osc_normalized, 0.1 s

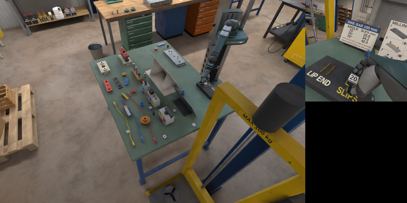R 676 -417 60, 40 18 -90, 39 -92 -1, 46, tips 15 17 125, 21 75 125, 4 81 125. Base. Camera 1825 -1012 1226, -63 4 -77, 7 100 0

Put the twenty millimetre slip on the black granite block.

[-0.001, -0.002, 0.077, 0.000, 0.000, 0.000, 0.05, 0.000, 0.000, 0.000, 0.000, 0.000, 0.000, -0.003, -0.015, -0.001, 0.000, 0.000, 0.000]
